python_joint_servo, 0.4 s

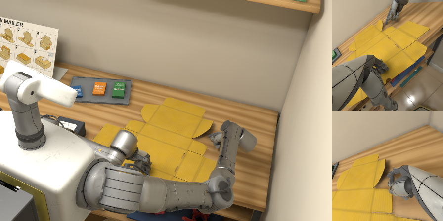R joints 41 35 -26 60 81 -60 33, 750 -249 829, -22 78 -59, 91 -5 -41, 0, tips 27 86 101, 31 118 131, 5 44 69, -11 41 63. L joints 44 15 -76 113 23 -99 95, 450 -93 830, -25 -8 -96, -97 1 25, 90, tips 10 3 133, 25 -104 135, 6 -102 133, -11 -104 131. Torso joints 767. Base. Camera -461 -586 2111, 68 30 -67, 45 -89 6
right.servo_j([0.715, 0.603, -0.447, 1.052, 1.406, -1.052, 0.584])
right.gripper.move(0.000)
right.move_thumb(0.027, 0.086, 0.101)
right.move_index(0.031, 0.118, 0.131)
right.move_middle(0.005, 0.044, 0.069)
right.move_ring(-0.011, 0.041, 0.063)
left.servo_j([0.763, 0.261, -1.320, 1.973, 0.396, -1.720, 1.660])
left.gripper.move(0.090)
left.move_thumb(0.010, 0.003, 0.133)
left.move_index(0.025, -0.104, 0.135)
left.move_middle(0.006, -0.102, 0.133)
left.move_ring(-0.011, -0.104, 0.131)
torso.move(0.767)
base.move(0.000, 0.000, 0.000)

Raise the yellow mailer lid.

right.servo_j([0.721, 0.572, -0.466, 1.065, 1.381, -1.042, 0.612])
right.move_thumb(0.028, 0.086, 0.102)
right.move_middle(0.006, 0.044, 0.069)
left.servo_j([0.755, 0.264, -1.337, 1.936, 0.410, -1.675, 1.660])
left.gripper.move(0.092)
left.move_thumb(0.010, 0.003, 0.134)
left.move_index(0.025, -0.105, 0.136)
left.move_middle(0.007, -0.107, 0.136)
left.move_ring(-0.011, -0.106, 0.131)
torso.move(0.765)
